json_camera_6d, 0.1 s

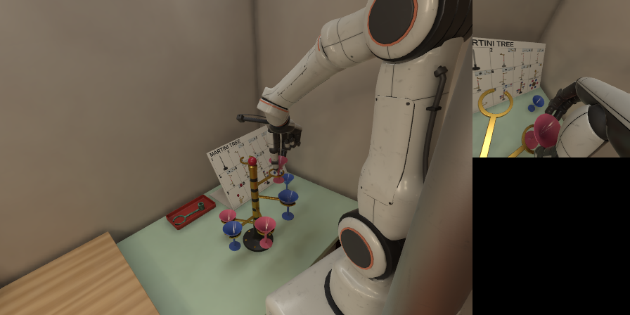R 158 5 937, 9 87 48, 34 -48 81, 63, tips 21 22 177, 34 107 178, 9 107 178, -14 57 90, -30 56 81. Base. Camera 790, -9 -87 -48
{"arm": {"position": [0.158, 0.005, 0.937], "rotation": [-0.937, -0.089, 0.339, 0.338, -0.484, 0.807], "gripper": 0.063, "thumb": [0.021, 0.022, 0.177], "index": [0.034, 0.107, 0.178], "middle": [0.009, 0.107, 0.178], "ring": [-0.014, 0.057, 0.090], "little": [-0.030, 0.056, 0.081]}, "base": [0.000, 0.000, 0.000]}

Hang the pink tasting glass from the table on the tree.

{"arm": {"position": [0.152, 0.022, 0.939], "rotation": [-0.938, -0.089, 0.336, 0.336, -0.479, 0.811], "gripper": 0.061, "thumb": [0.021, 0.024, 0.177], "index": [0.034, 0.106, 0.178], "middle": [0.009, 0.106, 0.178], "ring": [-0.014, 0.057, 0.090], "little": [-0.030, 0.056, 0.082]}, "base": [0.000, 0.000, 0.000]}
